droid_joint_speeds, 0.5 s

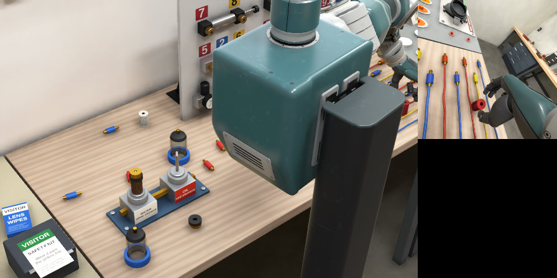R joints 54 74 -123 41 -83 50 -63, 197 -771 64, -1 1 -100, -73 -68 0, 39, tips 15 20 124, 24 73 126, 6 74 125, -10 40 66, -22 39 60. Torso joints 858. Base. Camera -480 708 1136, 55 -55 -63, -71 -71 1

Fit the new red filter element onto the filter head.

[-0.25, -0.19, 0.07, -0.31, 0.25, -0.05, -0.15, 0.94, 0.000, 0.012, -0.001, 0.000, -0.014, 0.000, 0.000, -0.012, 0.000, 0.000, 0.000, 0.000, 0.000, 0.000, 0.000, 0.000, 0.000, 0.000, 0.000]
